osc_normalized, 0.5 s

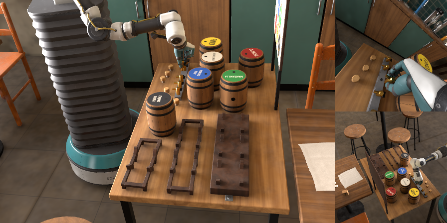R 468 -356 93, -4 -2 -100, 43 90 -3, 9, tips 15 34 124, 24 57 125, 7 58 126, -10 41 57, -22 41 52. Base. Camera 345 -1784 918, 2 80 -60, 99 -9 -10

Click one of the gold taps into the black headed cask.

[-0.030, -0.223, 0.203, -0.062, 0.103, -0.557, 1.00, 0.000, 0.018, -0.006, -0.005, -0.008, -0.006, -0.004, -0.007, -0.006, 0.002, 0.011, -0.004, -0.003, 0.007, -0.007, 0.000, 0.000, 0.000]
